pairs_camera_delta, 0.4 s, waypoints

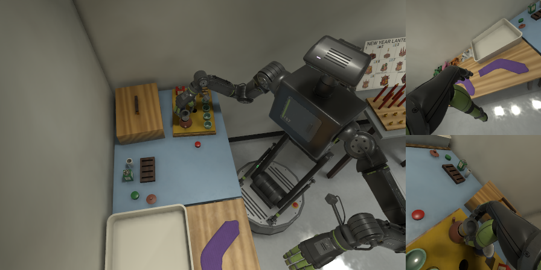R -96 -118 1399, 0 55 84, -91 35 -24, 43, tips 15 16 124, 24 74 126, 6 73 125, -10 43 56, -22 42 51. L 318 368 825, 1 55 84, 94 -30 18, 96, tips 15 12 123, 21 -106 124, 4 -106 125, -13 -107 122, -28 -104 102. Base. Camera 1236, 0 -54 -84

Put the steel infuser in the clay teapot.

R: position x=-2 y=+2 z=+6 rotation rx=-0.3 ry=+0.0 rz=+0.0 grip=-15 thumb thumb_x=+1 thumb_y=+15 thumb_z=-2 index index_x=-1 index_y=-8 index_z=-1 middle middle_x=+0 middle_y=-8 middle_z=-2 ring ring_x=+0 ring_y=+0 ring_z=+0 little little_x=+0 little_y=+0 little_z=+0 | L: position x=+0 y=+0 z=+0 | base forward=+0 left=+0 turn_left=+0.0
